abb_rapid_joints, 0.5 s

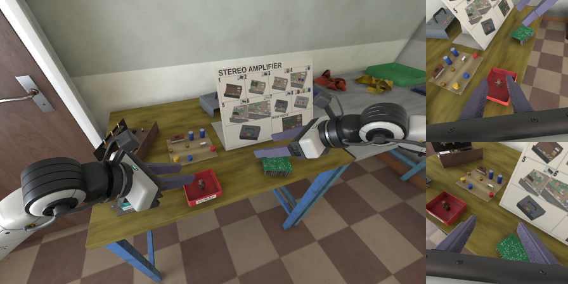R joints 86 85 -93 127 -104 39 13, 485 -254 955, 60 41 -69, 57 -82 0, 90. L joints 40 38 -47 133 -131 73 18, 431 12 949, 45 -61 -66, -80 -59 0, 40. Torso joints 343. Base. Head -11 43. Camera 151 -16 1317, 72 -14 -68, -19 -98 0
T_ROB_R: MoveAbsJ [86.1,84.6,-93.1,127.2,-103.9,38.9,13.0], vmax, fine, tool0;
T_ROB_R: g_MoveTo 90.2;
T_ROB_L: MoveAbsJ [39.8,37.6,-46.8,133.0,-131.4,72.5,18.4], vmax, fine, tool0;
T_ROB_L: g_MoveTo 40.1;
Set_torso [342.8];
Set_base [0.0,0.0,0.0];
Set_head [-11.0,43.1];

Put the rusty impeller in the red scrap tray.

T_ROB_R: MoveAbsJ [86.2,84.6,-93.1,127.2,-104.0,39.0,13.1], vmax, fine, tool0;
T_ROB_L: MoveAbsJ [40.3,39.0,-45.3,134.7,-129.2,73.5,18.8], vmax, fine, tool0;
Set_base [0.1,0.1,0.0];
